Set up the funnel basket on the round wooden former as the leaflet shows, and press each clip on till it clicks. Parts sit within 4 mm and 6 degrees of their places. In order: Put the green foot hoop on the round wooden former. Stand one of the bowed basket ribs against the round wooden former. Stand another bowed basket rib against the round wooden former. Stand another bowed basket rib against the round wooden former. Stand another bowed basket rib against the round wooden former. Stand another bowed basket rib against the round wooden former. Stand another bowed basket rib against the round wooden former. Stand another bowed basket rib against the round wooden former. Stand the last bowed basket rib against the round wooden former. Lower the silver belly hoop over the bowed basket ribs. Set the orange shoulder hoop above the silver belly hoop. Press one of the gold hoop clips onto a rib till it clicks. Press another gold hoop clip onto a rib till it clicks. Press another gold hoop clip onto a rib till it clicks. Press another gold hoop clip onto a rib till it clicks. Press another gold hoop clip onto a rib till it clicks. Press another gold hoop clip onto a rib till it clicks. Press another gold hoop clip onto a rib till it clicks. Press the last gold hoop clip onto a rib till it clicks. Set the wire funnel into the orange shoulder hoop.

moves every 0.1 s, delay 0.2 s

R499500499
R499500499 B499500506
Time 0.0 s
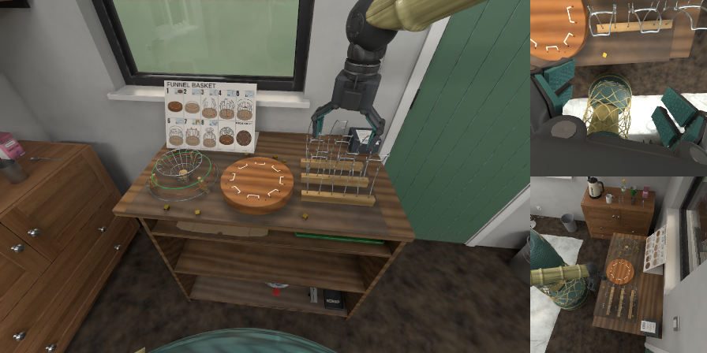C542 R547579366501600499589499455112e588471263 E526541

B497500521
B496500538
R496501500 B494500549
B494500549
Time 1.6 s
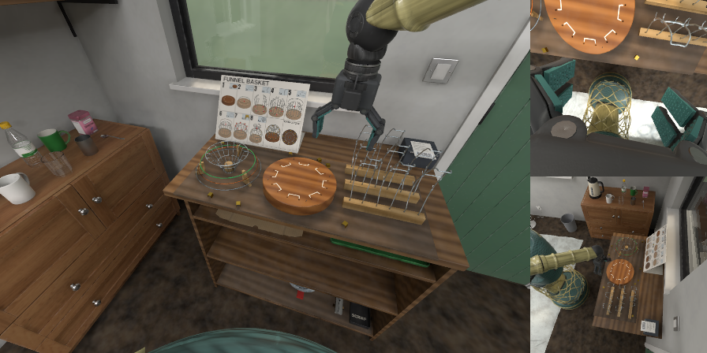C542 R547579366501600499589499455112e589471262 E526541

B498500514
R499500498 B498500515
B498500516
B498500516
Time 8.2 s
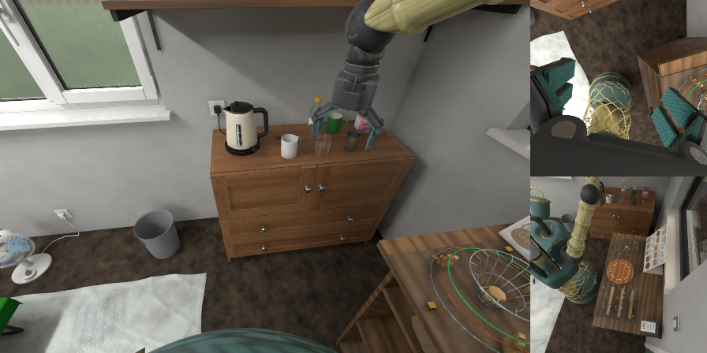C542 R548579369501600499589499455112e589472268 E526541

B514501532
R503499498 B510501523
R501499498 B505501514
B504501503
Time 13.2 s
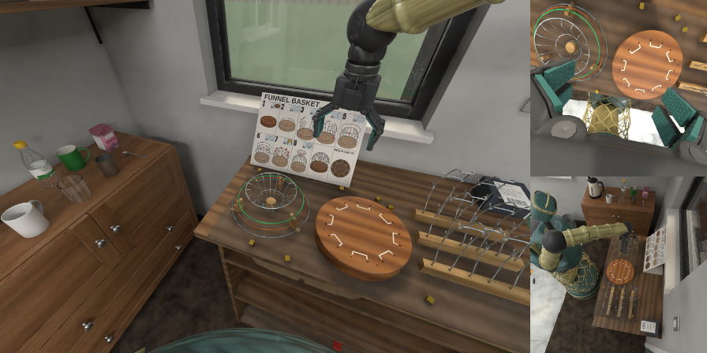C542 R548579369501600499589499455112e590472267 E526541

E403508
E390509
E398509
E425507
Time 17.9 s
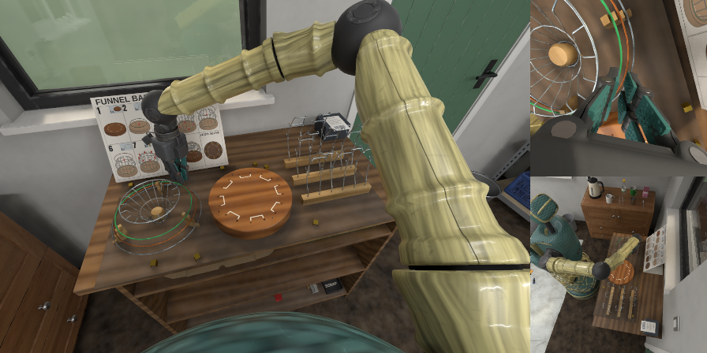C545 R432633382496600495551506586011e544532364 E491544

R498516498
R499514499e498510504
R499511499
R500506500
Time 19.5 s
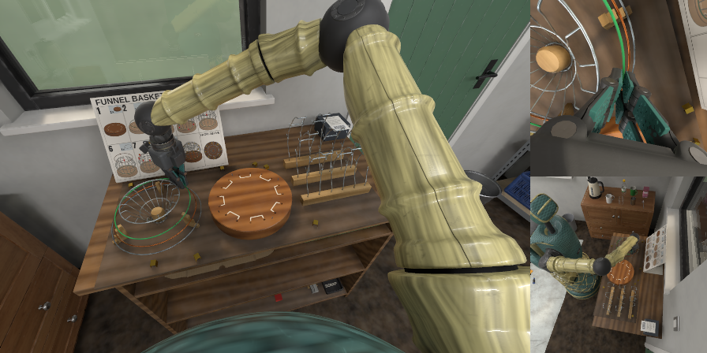C545 R430637381503600504552495585004e538530363 E491544

R498487497516500489500e464471474
R497491497517500489500e462473473
R498493497517500489500e461477473
R498495497517500490500e460481472
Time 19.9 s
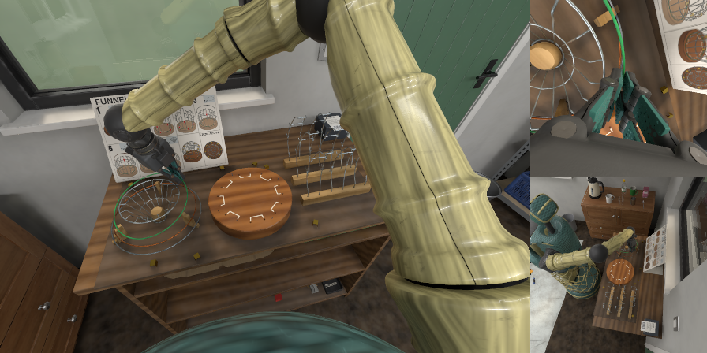C545 R430630380517595527549468581004e525515353 E491544

R499497498516500490500e461486472
R499498497515500491500
R499497498
R500494500498500501500
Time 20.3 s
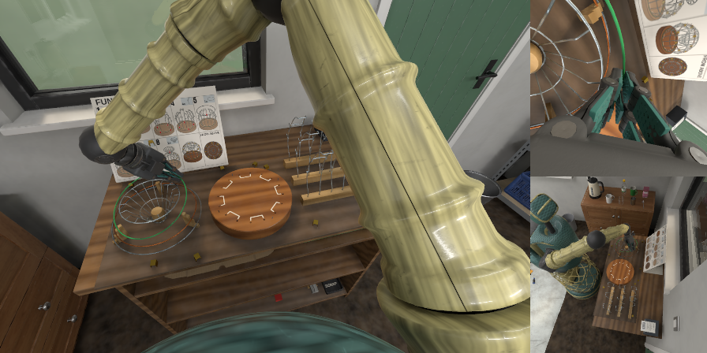C545 R429628379530582549543443570004e508507341 E491544

R502492503490500505500
R503490504487500508500
R501490502487500508500e538507522
R501491501488500507500
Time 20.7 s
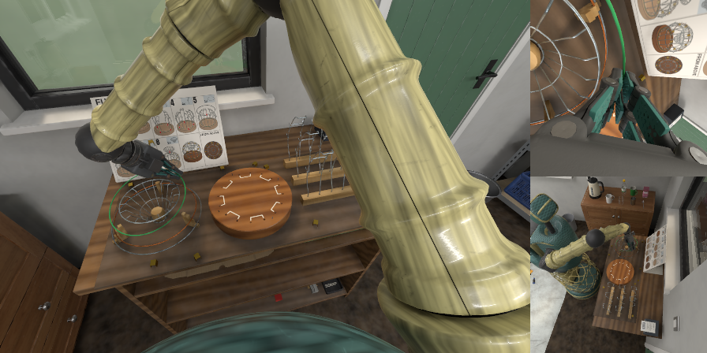C545 R429625379528584546544446572004e508505339 E491544

R501495502491500505500
R500497501
R500499499499500501500
hold
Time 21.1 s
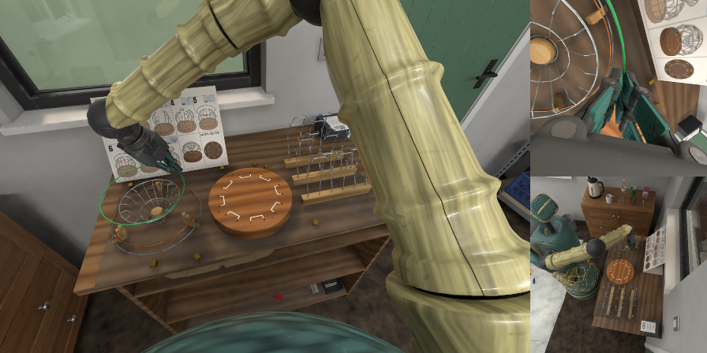C545 R430622380520592532548462579004e521508347 E491544

hold
R509500502
R518500504
R531499506e527494503
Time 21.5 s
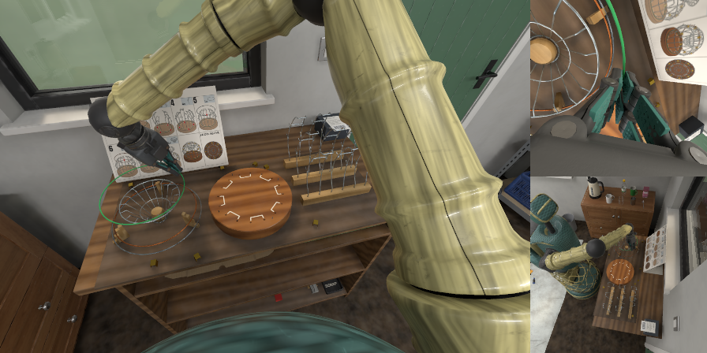C545 R430622380520593532548462579004e522508347 E491544

R543499508e537493504
R551500510499500499500e543492503
R554500511e546493502
R554499510e547494500
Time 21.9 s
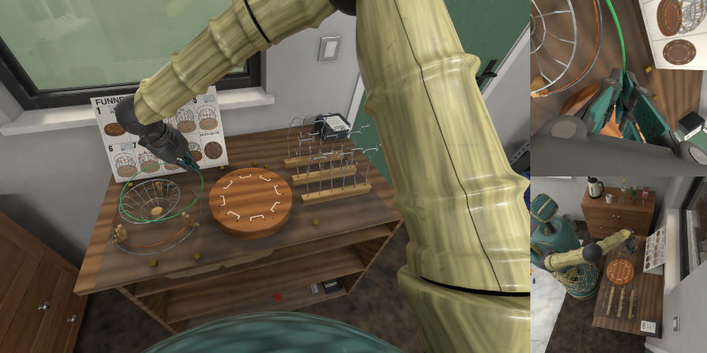C545 R445622383520592533548462579004e533506348 E491544

R555499511e547494498
R555499511e547495497
R555500511499500499500e547497496
R555500510e547498494
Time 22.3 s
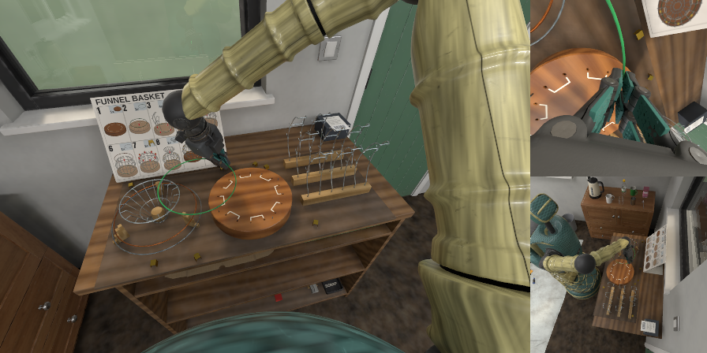C545 R469622388520593532548462579004e553503348 E491544

R554500510e547500492
R549502509500501499500e541502493
R542506508e533504495
R528515506e519507500
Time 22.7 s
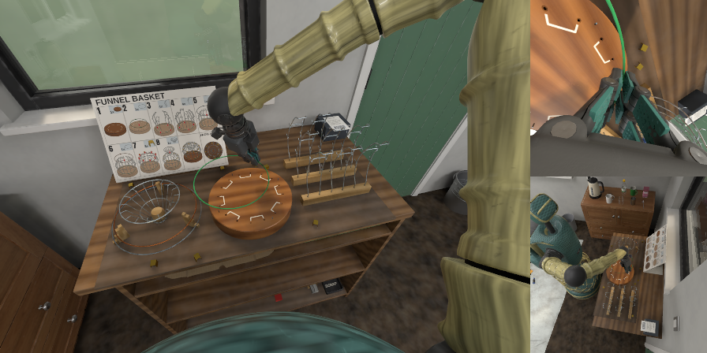C545 R493622392521593531547463580004e574502345 E491544

R516523504e506510506
R506524502e498510508
R501519500e495508508
R500510499
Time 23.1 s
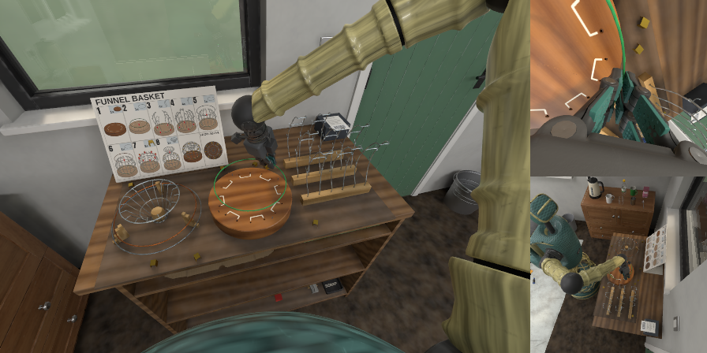C545 R504630394522593531548462579004e584505345 E491544

hold
R500500499
hold
R499500500
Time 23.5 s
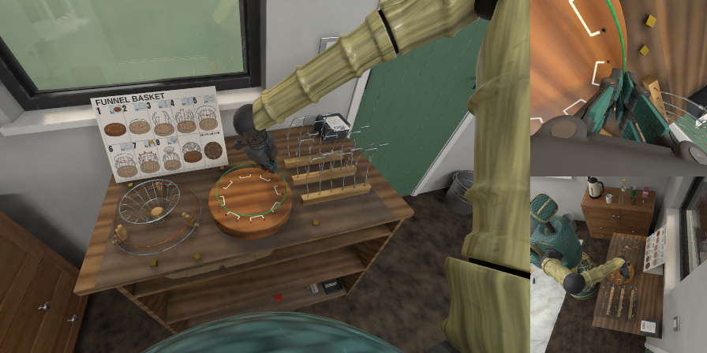C545 R504634394522592531547462579004e583507347 E491544

R497503499501500499500
R496507497502500498500
R497510497503500498500
R498510498
R499509499
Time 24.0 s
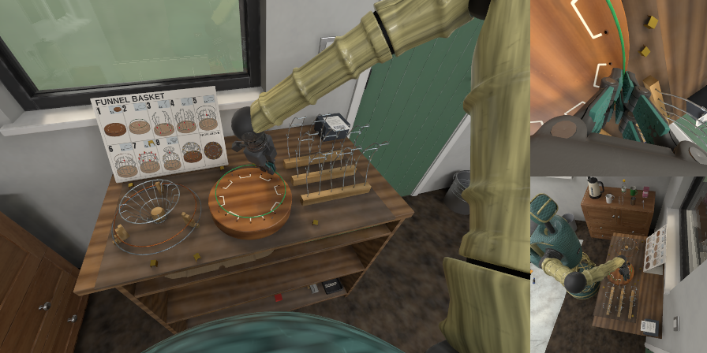C545 R503635394523592533547460579004e580507348 E491544

R500508500500500500506
hold
hold
R499501500496500502500e511508502
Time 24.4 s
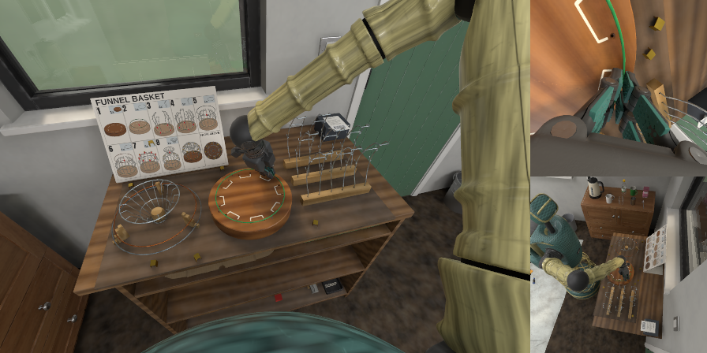C545 R503639393524591534547458578004e577508349 E491544

R500501501491500505500
R501501501488500507500
R501501501488500508500
R500501501489500507500
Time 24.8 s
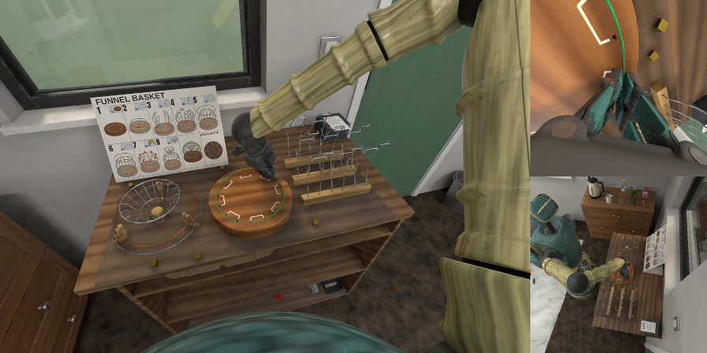C545 R503639393521594529548465580004e582510350 E491544

R500501501490500506500
hold
hold
R500501500500500500500
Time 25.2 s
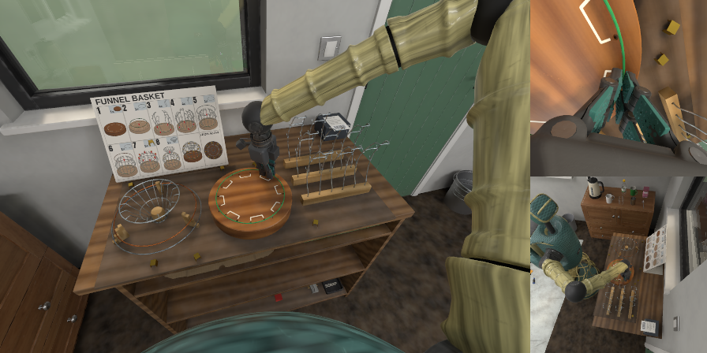C545 R503640394511599512550484585005e591517351 E491544

hold
hold
R500501500500500500510
R500501500500500499505
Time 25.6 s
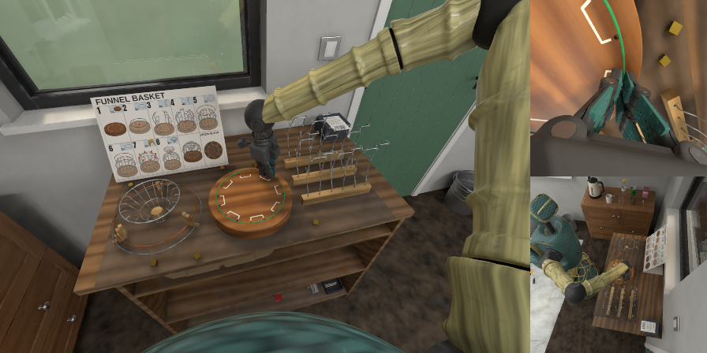C545 R503640394509599511551486585004e593518351 E491544

hold
hold
R500500500
R499492499
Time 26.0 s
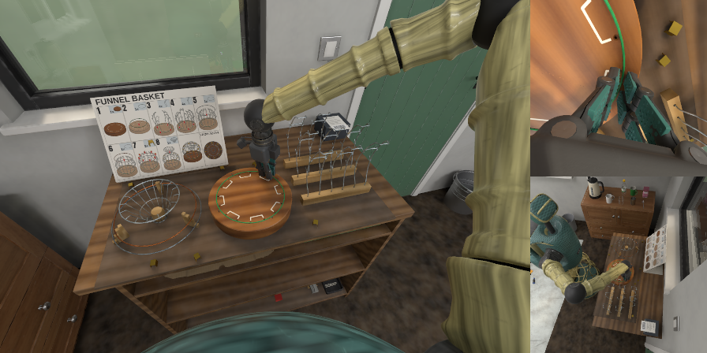C545 R503639394510599511550486585010e592518351 E491544

R499481499500501500505e505493495
R501466498500505500500e510488489
R503456496499510501500e511482484
R504449495498515501500e511478481
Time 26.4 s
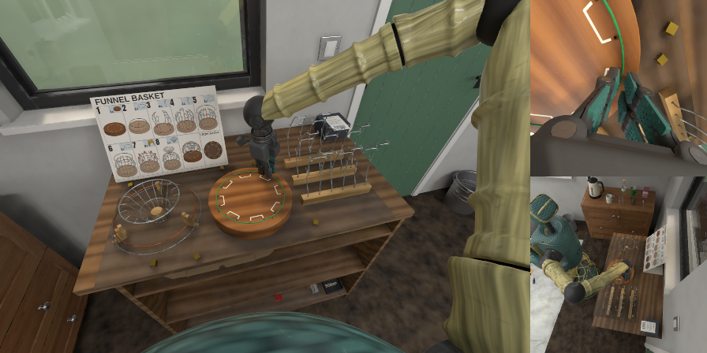C545 R503636393510599511551486585012e593516350 E491544

R505446495497518501500e511478480
R505446495497518502500e511479478
R507447495498519502500e512479477
R515451493498520502500e517481476
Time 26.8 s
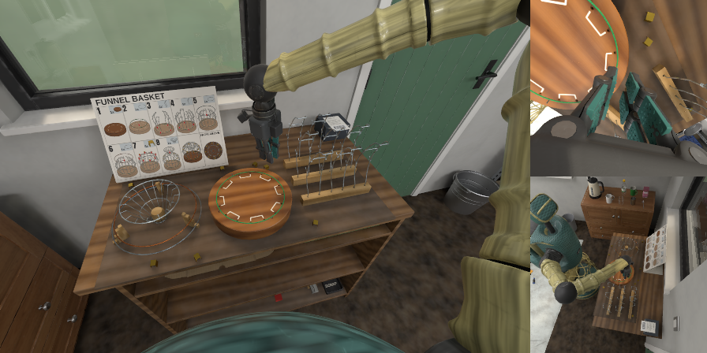C545 R505615392510599507567488573016e598508342 E491544

R523458490498521502500e523485474
R535471487498521502500e533492472
R545484485498520502500e540498471
R550493485498520502500e545504469
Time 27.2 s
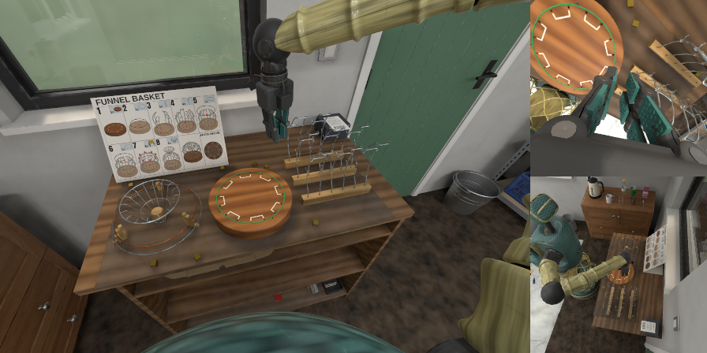C545 R511594389508600502586492551016e607500331 E491544

R551498484498519502500e546508468
R549500484498517502500e544511469
R544500486499516502500e539511471
R533500490499512501500e529510478
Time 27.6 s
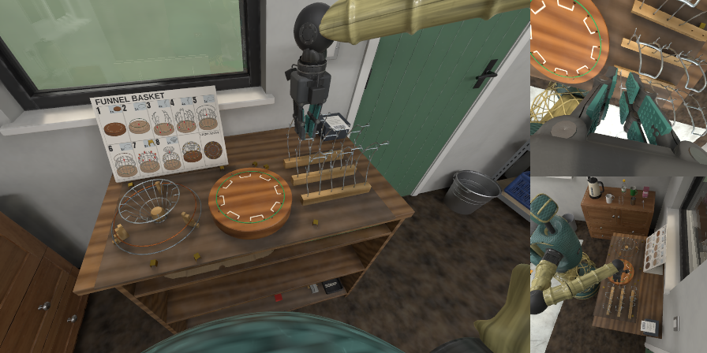C545 R531590382504600498597497523016e625501317 E491544

R522500493499508500500
R510500497
R502500499500501499500
hold
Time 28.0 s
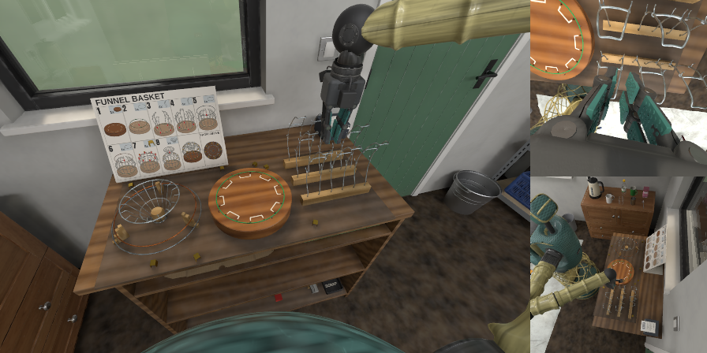C545 R546590378500600497600500505016e638506307 E491544

hold
R499507499
R498515498
R498521498500500499500
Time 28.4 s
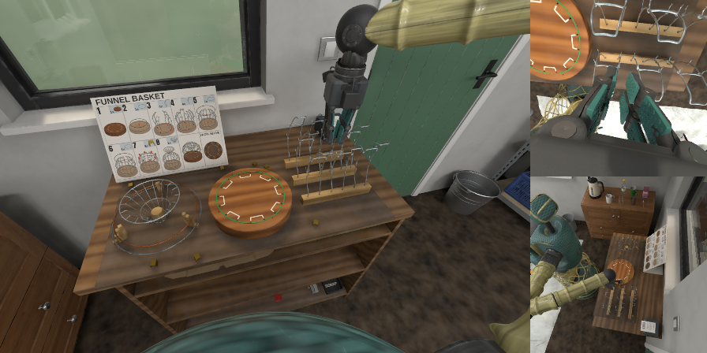C545 R547590377501600497600499505016e639505307 E491544

R499524499e500506508
R500522499e502508507
R501516500501500500484e501506505
R500508500
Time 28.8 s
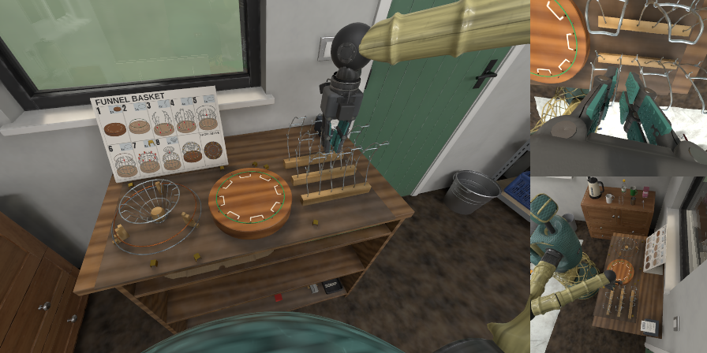C545 R546598377502600497600498505016e638507309 E491544

R499502499
hold
R500498499
R499491500
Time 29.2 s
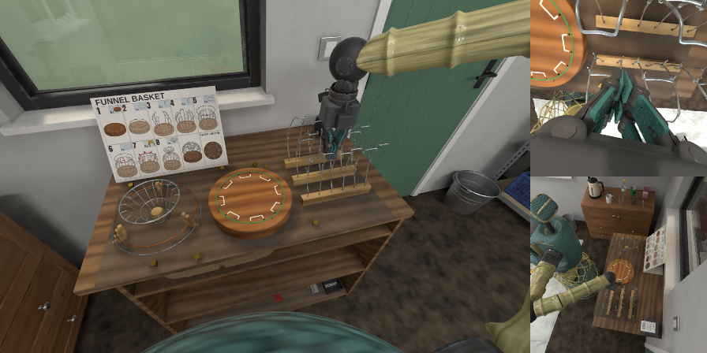C545 R546603377502600498600498505001e639508311 E491544

R499480500
R497469500
R495464500500498500500e498491492
R487470499500493500500e493493499
